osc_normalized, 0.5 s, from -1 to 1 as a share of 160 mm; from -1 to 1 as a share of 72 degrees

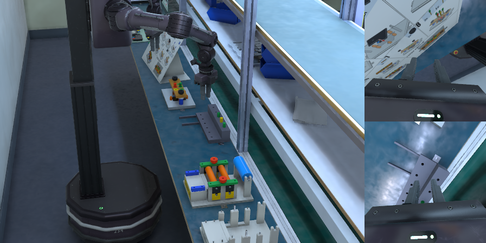R 449 -238 125, 0 1 -100, 83 56 0, 24. L 300 345 158, 0 0 -100, -64 -76 0, 37. Base. Camera -104 -2467 1238, 17 86 -48, 98 -20 0

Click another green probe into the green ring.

[0.225, -0.531, -0.109, -0.001, 0.001, -0.179, 0.55, 0.000, -0.002, 0.001, 0.000, 0.000, 0.000, 0.32, 0.000, 0.000, 0.000]
